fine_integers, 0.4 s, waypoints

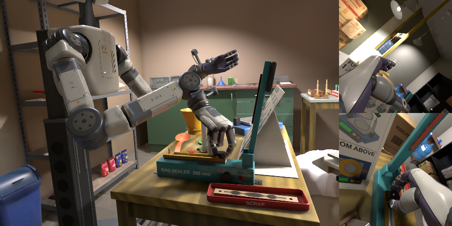R 588 -297 86, 0 0 -100, 79 -62 0, 17, tips 11 30 124, 24 62 125, 7 62 125, -10 43 56, -22 41 51. L 606 50 380, 11 -99 12, -96 -14 -22, 96, tips 15 12 123, 21 -106 124, 4 -106 125, -13 -107 122, -28 -104 102. Base. Camera 572 -985 317, -19 97 -16, 98 18 -6
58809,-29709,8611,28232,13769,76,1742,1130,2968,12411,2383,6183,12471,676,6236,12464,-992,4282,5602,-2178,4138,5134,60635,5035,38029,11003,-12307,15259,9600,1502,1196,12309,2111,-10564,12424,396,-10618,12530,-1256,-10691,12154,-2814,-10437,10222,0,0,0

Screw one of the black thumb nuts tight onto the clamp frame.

58886,-29771,8610,28135,13993,9,2481,1095,2517,12430,2364,6627,12482,672,6686,12503,-1002,4304,5566,-2122,4094,5178,60700,5075,37984,11006,-12301,15256,9600,1501,1195,12310,2112,-10563,12425,397,-10616,12531,-1257,-10692,12153,-2814,-10436,10223,-5,1,-2
